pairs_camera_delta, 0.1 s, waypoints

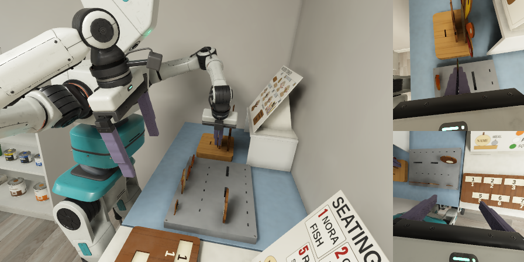R -124 42 526, 16 81 57, -22 59 -78, 128. L 91 45 985, 2 65 76, 98 13 -13, 3. Base. Camera 531, 7 -92 -39

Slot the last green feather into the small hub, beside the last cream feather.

R: position x=+0 y=+0 z=+0 rotation rx=-0.3 ry=-0.2 rz=+0.4 | L: position x=+18 y=-20 z=+72 rotation rx=+12.9 ry=+2.1 rz=-1.7 grip=-3 | base forward=+0 left=+0 turn_left=+0.0
